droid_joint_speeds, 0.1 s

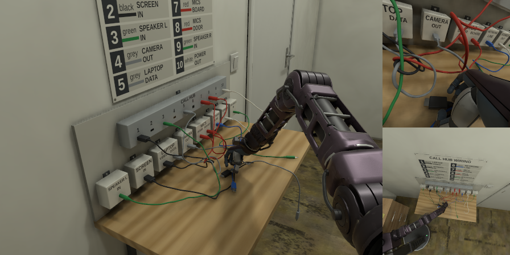R joints -3 113 -75 74 -123 -18 -59, 235 -697 880, 33 19 -93, 32 -94 -8, 20, tips 13 16 90, 14 62 92, 5 37 63, -8 34 56, -18 32 50. Torso joints 626. Base. Camera 309 173 1422, 5 -92 -40, -100 -4 -5

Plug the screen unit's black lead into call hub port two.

[0.00, 0.00, 0.00, 0.00, 0.00, 0.00, 0.00, 0.75, 0.000, 0.000, 0.000, 0.000, 0.000, 0.000, 0.000, 0.000, 0.000, 0.000, 0.000, 0.000, 0.000, 0.000, 0.000, 0.000, 0.000, 0.000, 0.00]
